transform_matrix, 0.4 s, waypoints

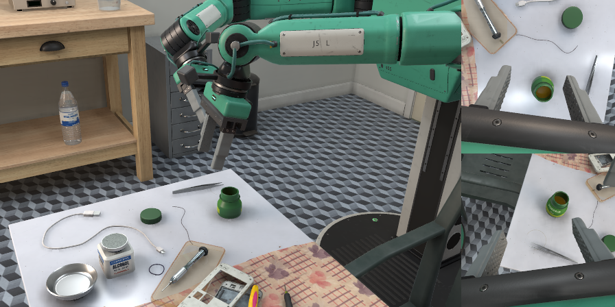R 695 -26 159, -6 74 -67, 91 32 27, 80. L 788 124 159, 26 -4 -96, -14 -99 0, 64. Camera 1153 827 564, -45 -77 -45, -87 49 2
right matrix: -0.417 0.907 -0.060 0.695 0.588 0.320 0.743 -0.026 0.693 0.275 -0.666 0.159; gripper: 0.080
left matrix: 0.955 -0.138 0.264 0.788 -0.132 -0.990 -0.039 0.124 0.267 0.003 -0.964 0.159; gripper: 0.064

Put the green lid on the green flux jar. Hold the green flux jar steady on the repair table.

right matrix: -0.103 0.988 0.112 0.708 0.493 -0.047 0.869 0.018 0.864 0.145 -0.482 0.104
left matrix: 0.920 -0.179 0.348 0.838 -0.167 -0.984 -0.064 0.079 0.354 0.001 -0.935 0.102
